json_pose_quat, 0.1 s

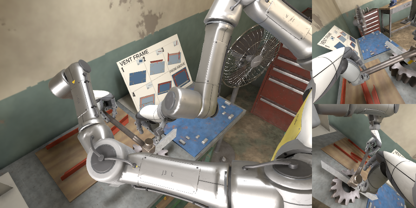R 495 167 233, 0 0 -100, 100 -7 0, 31, tips 13 18 134, 16 84 136, 6 47 80, -11 43 71. L 705 152 177, -26 2 -97, 6 100 0, 6, tips 16 -35 134, 17 -65 135, 7 -48 67, -11 -47 60. Base. Camera 177 543 834, 44 -58 -68, -79 -61 0
{"right": {"position": [0.495, 0.167, 0.233], "rotation": [0.002, -0.730, -0.683, 0.000], "gripper": 0.031, "thumb": [0.013, 0.018, 0.134], "index": [0.016, 0.084, 0.136], "middle": [0.006, 0.047, 0.080], "ring": [-0.011, 0.043, 0.071]}, "left": {"position": [0.705, 0.152, 0.177], "rotation": [0.129, -0.031, -0.991, -0.004], "gripper": 0.006, "thumb": [0.016, -0.035, 0.134], "index": [0.017, -0.065, 0.135], "middle": [0.007, -0.048, 0.067], "ring": [-0.011, -0.047, 0.060]}, "base": [0.000, 0.000, 0.000]}

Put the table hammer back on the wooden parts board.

{"right": {"position": [0.495, 0.167, 0.227], "gripper": 0.027, "thumb": [0.014, 0.022, 0.134], "index": [0.016, 0.079, 0.136], "ring": [-0.011, 0.044, 0.070]}, "left": {"rotation": [0.130, -0.032, -0.991, -0.005], "gripper": 0.000, "thumb": [0.019, -0.074, 0.115], "index": [0.024, -0.026, 0.114]}}
